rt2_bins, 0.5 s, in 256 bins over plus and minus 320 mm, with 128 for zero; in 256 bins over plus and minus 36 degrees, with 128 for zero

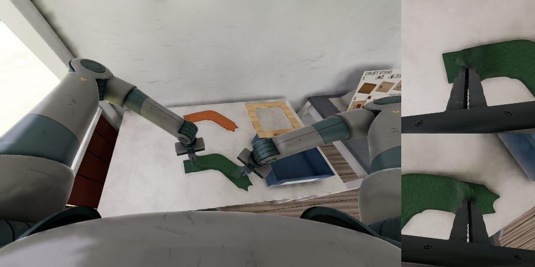R 340 -218 79, 3 3 -100, -69 -72 -4, 4. L 415 43 78, 1 -4 -100, 21 -98 4, 4. Base. Head 0 56. Camera 124 -1 757, 56 0 -83, 0 -100 0

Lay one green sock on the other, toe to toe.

0 118 121 120 128 129 128 151 123 139 120 128 128 128 151 128 128 128 128 128
